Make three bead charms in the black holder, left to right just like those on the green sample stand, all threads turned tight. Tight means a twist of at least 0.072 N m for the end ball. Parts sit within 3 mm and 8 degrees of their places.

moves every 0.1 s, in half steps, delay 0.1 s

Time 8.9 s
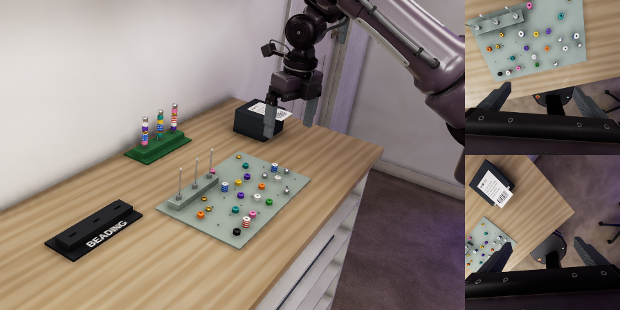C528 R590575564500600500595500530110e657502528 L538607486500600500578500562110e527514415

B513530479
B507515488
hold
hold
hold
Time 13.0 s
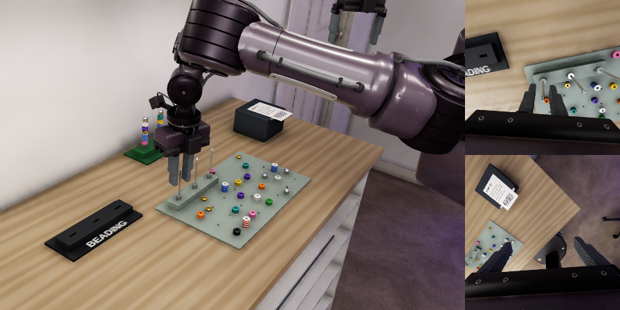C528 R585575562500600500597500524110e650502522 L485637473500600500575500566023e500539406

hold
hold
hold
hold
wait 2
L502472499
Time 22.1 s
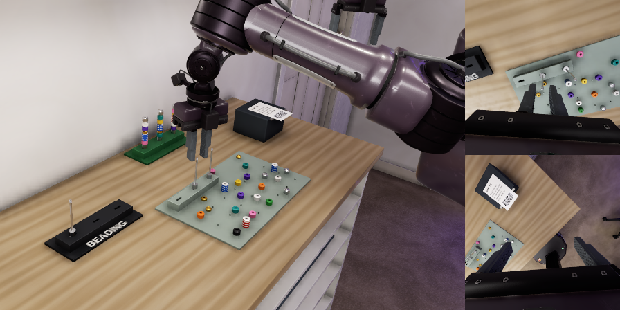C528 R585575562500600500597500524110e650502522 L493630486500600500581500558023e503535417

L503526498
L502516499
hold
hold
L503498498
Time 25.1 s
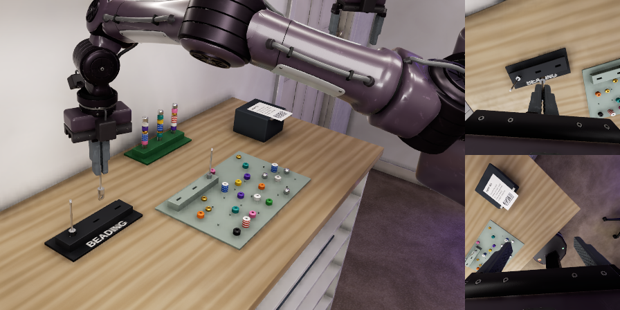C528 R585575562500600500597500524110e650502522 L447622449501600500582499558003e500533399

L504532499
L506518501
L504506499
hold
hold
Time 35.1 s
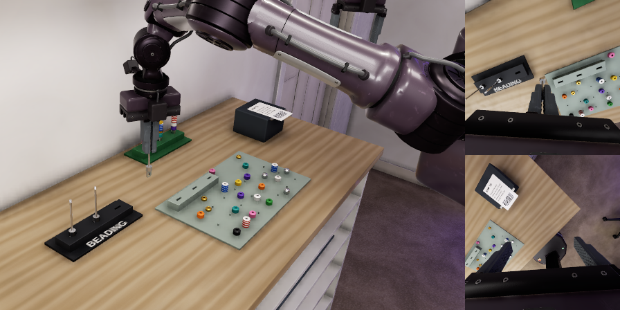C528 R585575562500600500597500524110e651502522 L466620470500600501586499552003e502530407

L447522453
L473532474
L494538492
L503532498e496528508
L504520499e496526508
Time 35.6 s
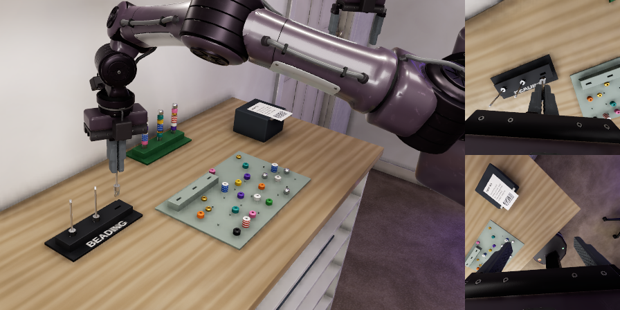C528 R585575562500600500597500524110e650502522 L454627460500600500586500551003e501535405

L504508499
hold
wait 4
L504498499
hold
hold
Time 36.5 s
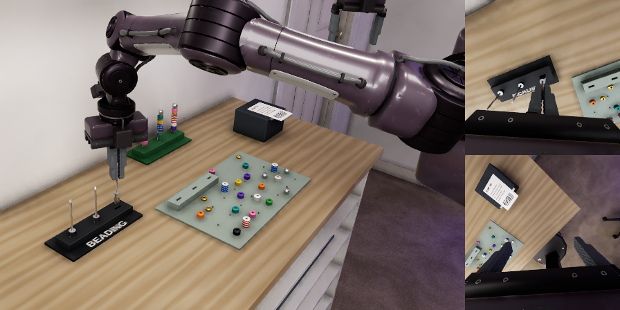C528 R585575562500600500597500524110e650502522 L454630460500600500586500551003e500538405

L506506498
L506514498
L503518498
L503518498
L504518499
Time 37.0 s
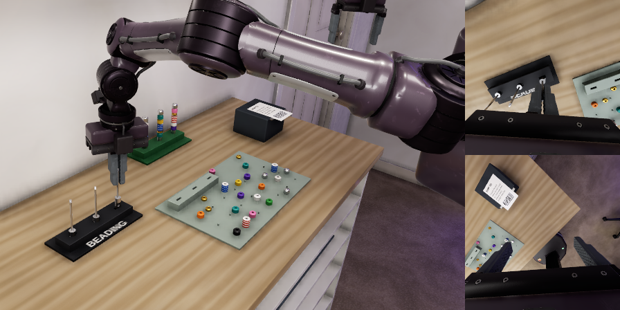C528 R585575562500600500597500524110e650502522 L454634460500600500586500551003e500539405

L504516499
L503508498
hold
L504498499
hold
L504498499500500500520
hold
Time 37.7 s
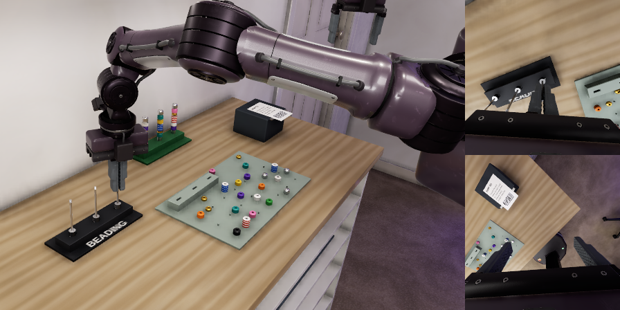C528 R585575562500600500597500524110e650502522 L454637460500600500586500551003e499541406

hold
hold
hold
hold
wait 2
L502466499
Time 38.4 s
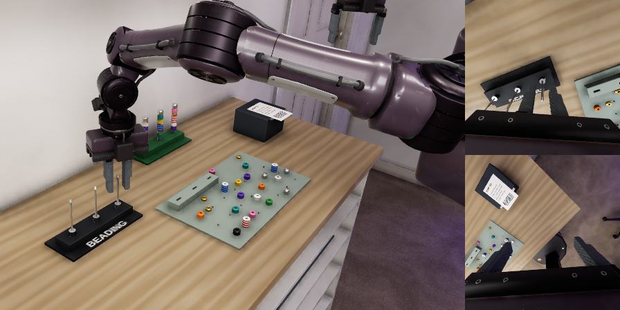C528 R585575562500600500597500524110e650502522 L454637460500600500586500551023e499541406

L506434501
L522420512501502502500
L543428524500504500500
L563460540500506500500
L579500553500508500500
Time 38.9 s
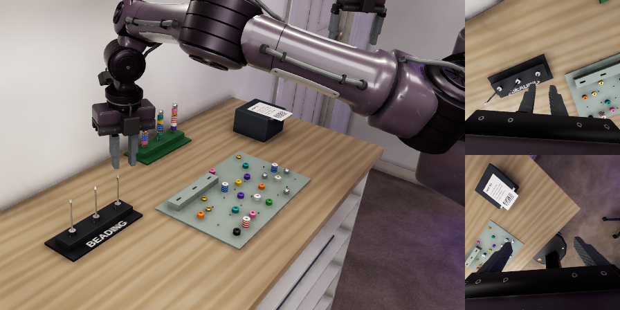C528 R585575562500600500597500524110e651502522 L458622463500600500587500550023e500534403

L584522557499510498500
L585526556499510498500
L585524556500510500500e506504542
L585524556500510500500e509504549
L585524556500510500500e510510555
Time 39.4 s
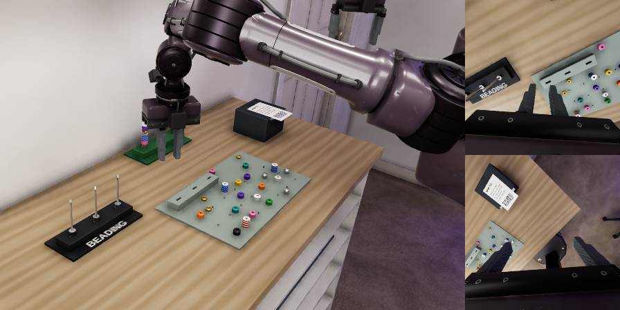C528 R585576562500600500597500524110e650502522 L480626479500600500591500542023e501535410

L585524556500510500500e513510556
L583524556502510499500
L584526557502510499500
L585526556500510500500
L583524553500510500500
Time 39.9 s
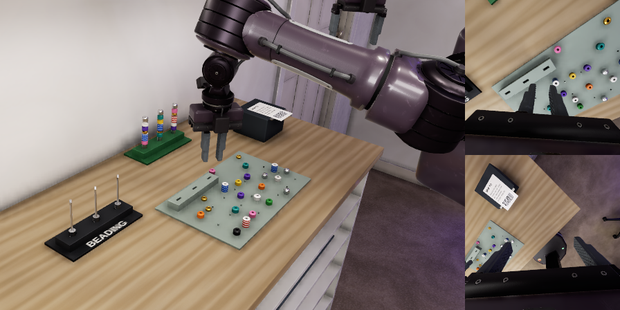C528 R585575562500600500597500524110e650502522 L503634495500600500594500533023e505538425

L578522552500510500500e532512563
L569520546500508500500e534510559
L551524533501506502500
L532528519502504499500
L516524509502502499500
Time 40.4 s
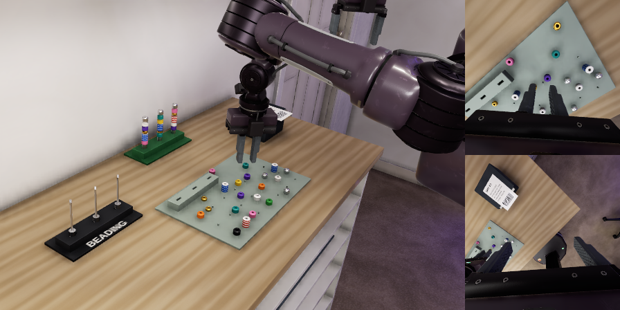C528 R586575563500600500597500524110e650502522 L523641508499600500597501525023e513542440

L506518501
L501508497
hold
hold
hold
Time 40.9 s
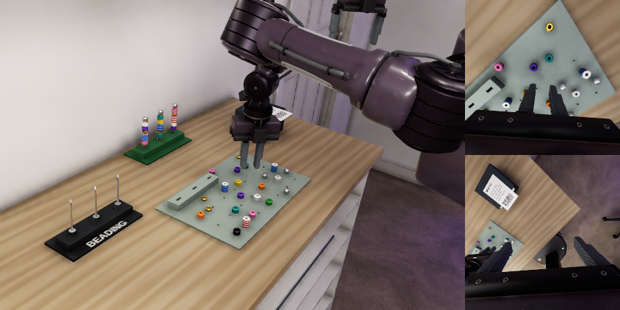C528 R585575563500600500597500524110e650502522 L525645510500600500597500524023e514545442

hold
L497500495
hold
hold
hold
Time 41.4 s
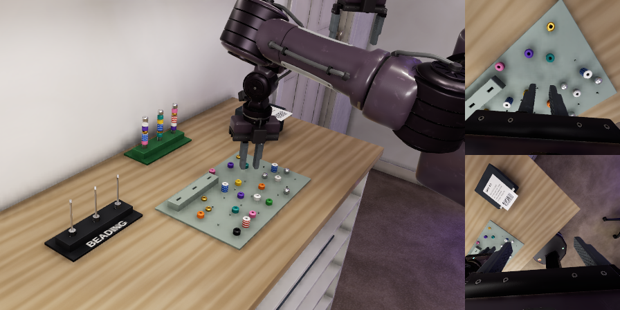C528 R585575563500600500597500524110e650502522 L525645509500600500597500524023e514545442

L499472503
L497444509
L497432514
L499432513
L499442510e515470512
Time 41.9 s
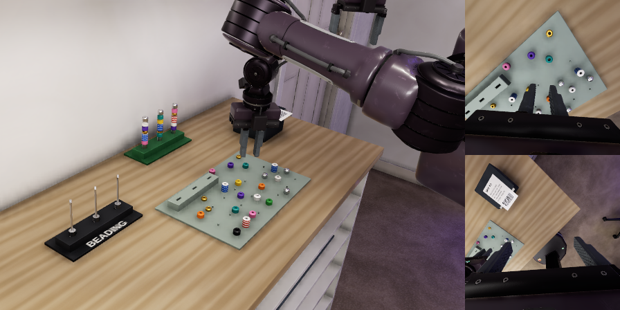C528 R585575563500600500597500524110e650502522 L524636512500600500597500524023e514541442

L498454508e517466511
L498468504e517472511
L498478501e513482508
L500488500
hold
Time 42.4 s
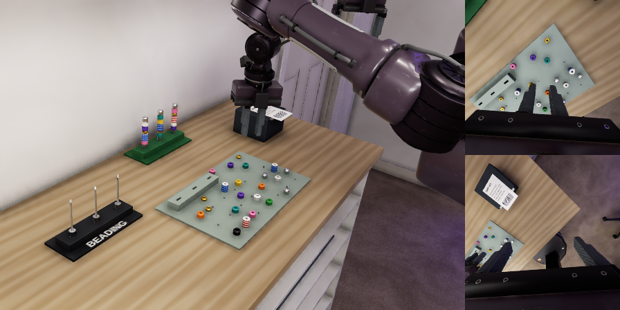C528 R586576563500600500597500524110e651502522 L523624514500600500597500524023e517532442

L502498496
hold
L499502498
L487524509500490500500
L473550518500480500500
L465564523500474500500
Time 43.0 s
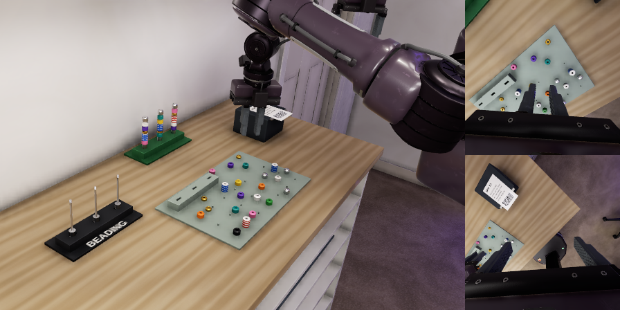C528 R586575562500600500597500524110e651502522 L522626515500600500596500527023e518534444

L464564526500474500500
L473556518501480502500
L487544509501488502500
L496530501
L499518498
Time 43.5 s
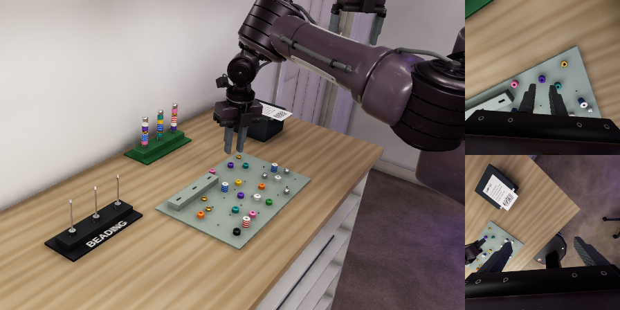C528 R585576563500600500597500524110e651502522 L514642521500600499589500546023e522546451

L501508497
L499502496
hold
hold
L501518497
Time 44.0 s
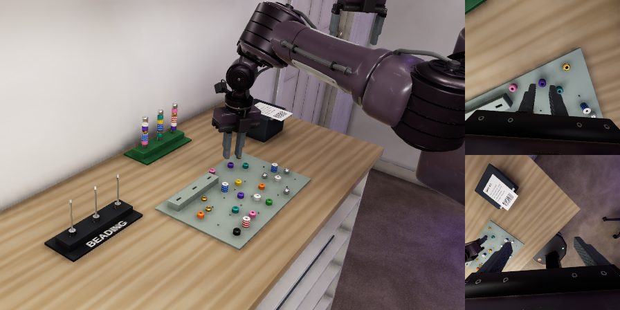C528 R585575563500600500597500524110e651502522 L514645521500600500589500546023e522548452

L501536497
L501534497
L499522498
L501510494
hold
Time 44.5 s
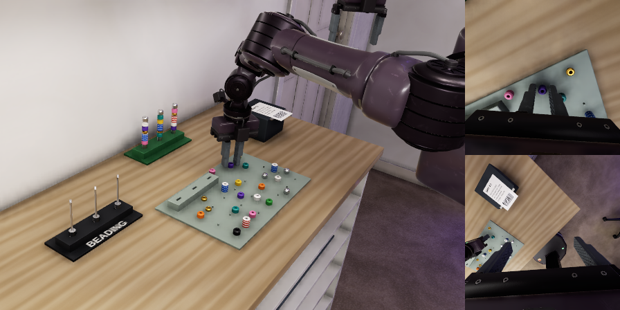C528 R585575563500600500597500524110e651502522 L514652522500600500589500546023e523553453

hold
hold
L501498497502498499477
hold
L502500496500500500500
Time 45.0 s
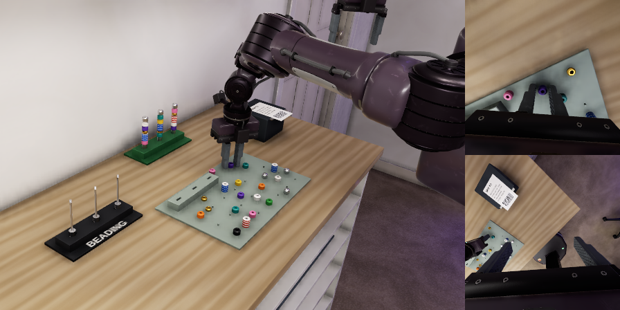C528 R586575563500600500597500524110e651502522 L514652522500600500589500546023e523553452

hold
hold
hold
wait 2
L497464492e499476498
L490434485500496500500e487456487
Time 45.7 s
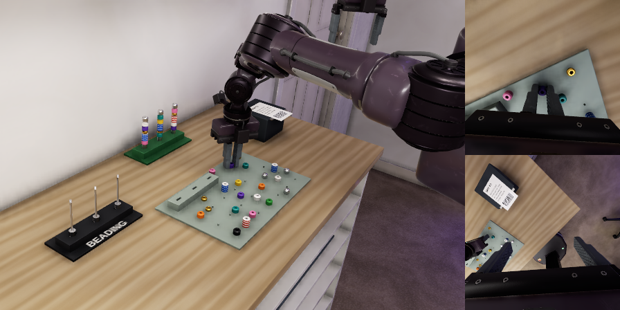C528 R586575563500600500597500524110e651502522 L514653522500600500589500546014e523553453

L469434461500488500500e471458467
L449452433500482500500
L434466419500478500500
L428474413499476498500
L428478413499476498500
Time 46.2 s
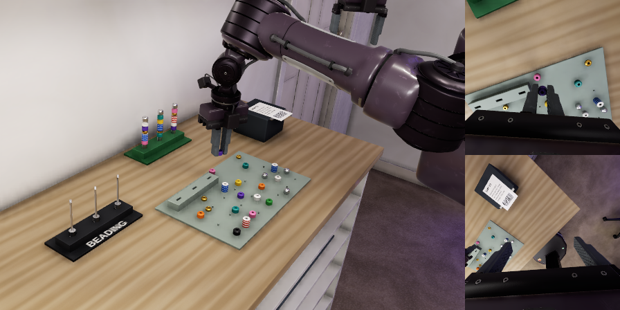C528 R586575563500600500597500524110e651502522 L503638510499600501582500557014e512542439

L432478416500476500500e468486434
L433478417500474500500
L432476416500474500500
L432478416498476501500
L430478417498476501500
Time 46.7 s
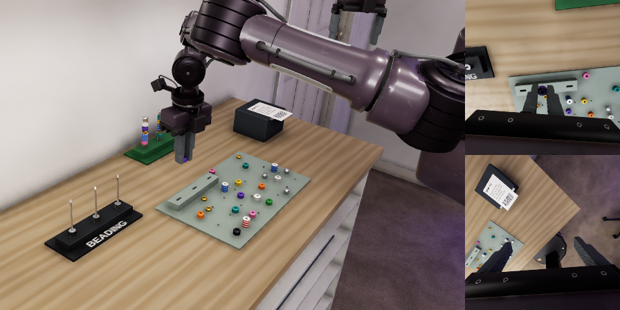C528 R585575562500600500597500524110e651502522 L483632487500600501566499575014e502539417

L430478417500476500500e492492452
L430476417500476500500
L433476417500476500500
L433478417498476501500
L433476417498474501500
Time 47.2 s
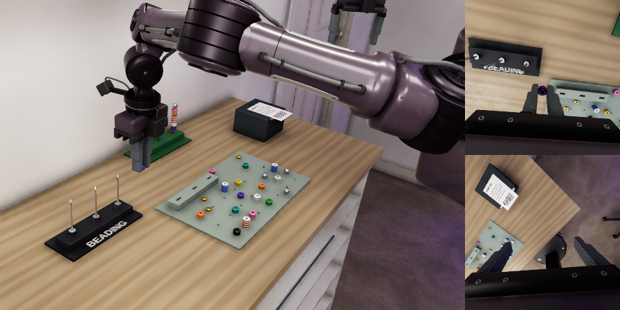C528 R585575562500600500597500524110e650502522 L463627464500600501547499588014e500538401

L433476417500474500500
L435478421500476500500e500496493
L439478426498478501500
L450480439498482501500
L463488452498486501500
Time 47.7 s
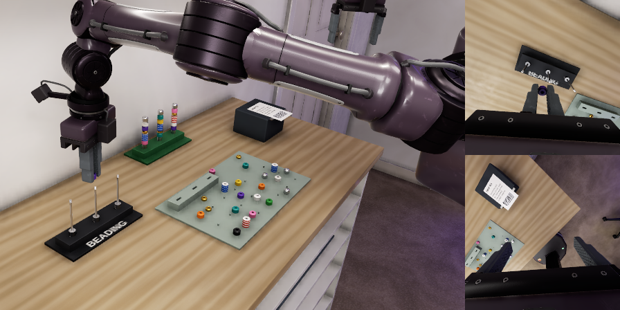C528 R585575562500600500597500524110e650502522 L444621442500600500525500597014e499537394

L481498472498492501500
L494508487
L499506496501498502500
hold
L504498499500500500500
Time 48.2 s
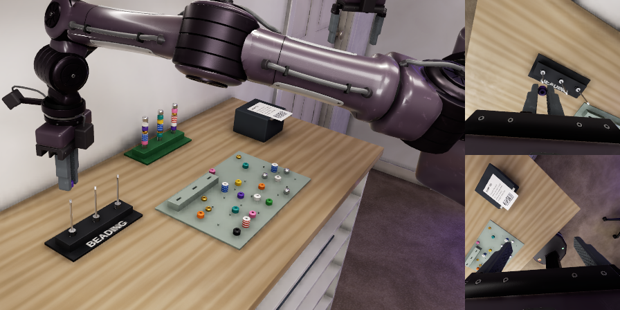C528 R585575562500600500597500524110e651502522 L437621435500600500518500598014e499538394

hold
hold
hold
hold
L506496498
L509496499
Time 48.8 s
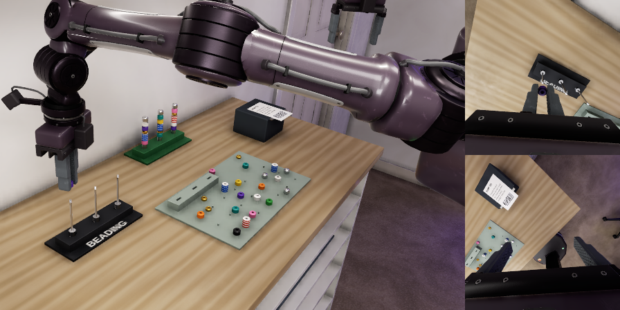C528 R585575562500600500597500524110e651502522 L437621435500600500518500598014e499538395

hold
hold
hold
L504518499
L503538501
L502540499
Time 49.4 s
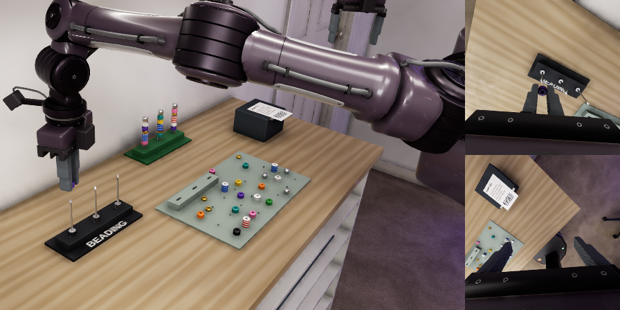C528 R585575562500600500597500524110e651502522 L438623435500600500518500598014e499539394

L504534499
L504542499
L504554499
L504556499
L504552499
